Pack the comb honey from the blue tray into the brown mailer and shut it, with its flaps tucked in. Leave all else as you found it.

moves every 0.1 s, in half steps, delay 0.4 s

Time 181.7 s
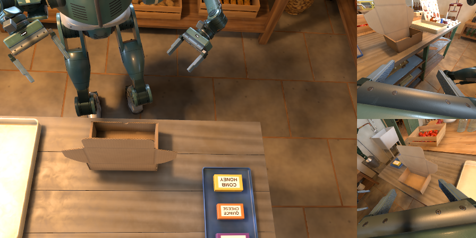C564 R431711387558557441425510435110e341729414 L529763436436542436438522576110e557765542

hold
B501502498
B503507492
B507514483
B510521475
B513527469
B514531465
B516533462
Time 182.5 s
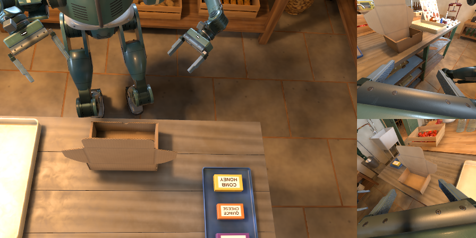C564 R431711387556557440423510437110e342729416 L530762433435542437440522577110e561765539

B516534461
B516533463
B515530465
B513525470
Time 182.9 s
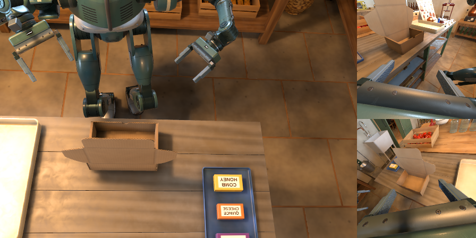C564 R434711386550557435417510445110e348729424 L537763422428542444448522583110e578765524

B510520476
B506514484
B503507492
hold
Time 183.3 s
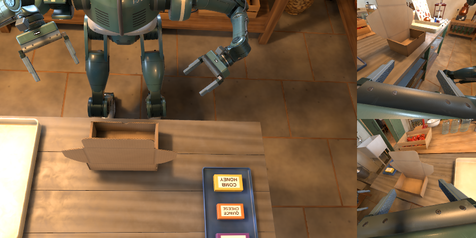C564 R437711385543557430412510454110e355729431 L543763410423542452457522588110e594765507

hold
hold
hold
hold
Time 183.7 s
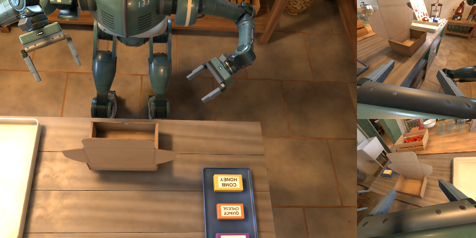C564 R437711384541557428410510457110e357729433 L544763406421542454460522589110e598765502

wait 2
L504502496498498498500
L507502487494496497500
L510502481491496493500
L514504473487494489500
L517506466485492487500
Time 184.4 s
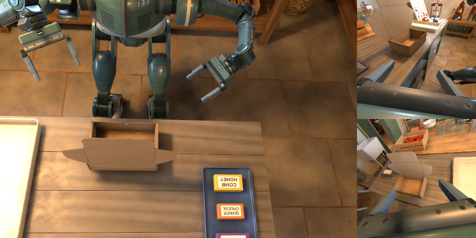C564 R437711384541557429410510457110e357729433 L544763406422542454460522589110e598765502

L523504460481490484500
L528502453476488480500e499510486
L534500447474486478500e499512484
L537498445472486476500e498510482
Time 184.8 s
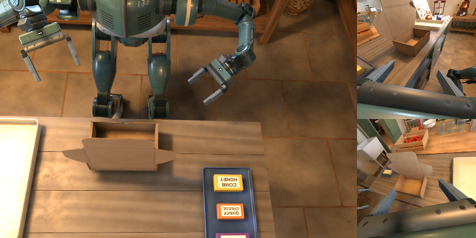C564 R437711384541557429410510457110e357729433 L547763402426543448458531585110e599765500

L541492440467484471500e500508482
L543486438463484467500
L547480436461484463500
L549472436458484459500
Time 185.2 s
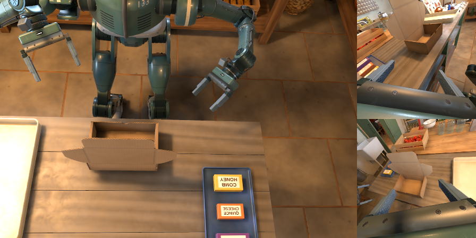C564 R437711384541557429410510457110e357729433 L553764391438542434457552574110e599767497

L549464438456484456500
L547454440452486452500
L543446444449486448500
L540436448449486444500
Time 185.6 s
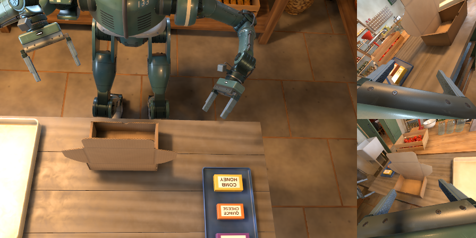C564 R437711384541557429410510457110e357729433 L563760378456535417467579552110e600768492

L530428455449486440500e499506468
L521422462446488436500e501502468
L509418469444488433500e501502466
L496416478444490431500e501502466
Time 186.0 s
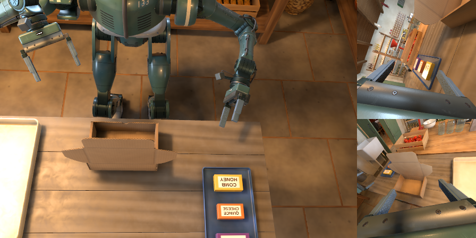C564 R437711384541557429410510457110e357729433 L573750365475516404497598517110e600769486

L481416488445492426500e501500466
L467422493445492422500e501498466
L454430500445492418500
L440442505445494416500
